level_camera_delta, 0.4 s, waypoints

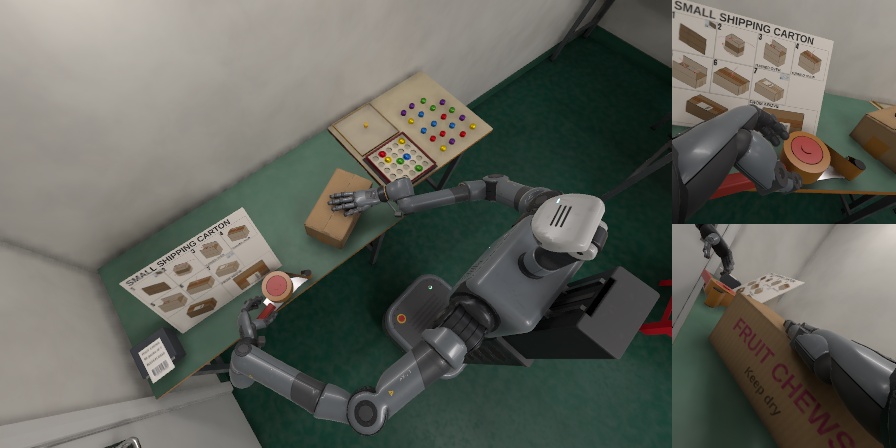R 35 1119 536, -48 88 -6, -87 -48 -7, 28, tips 57 103 74, 33 142 96, 6 153 102, -22 144 97. L -261 1062 156, 48 67 57, 78 -2 -62, 54, tips 17 -11 124, 27 -82 125, 6 -82 125, -16 -82 121. Base. Camera 1968, -2 92 40, 100 2 0

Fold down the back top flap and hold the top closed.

R501509501501500497499t503498501i499496505m500500501r500499501 L489523492501499502501t500500500i500500500m500500500r500500500 B500500500
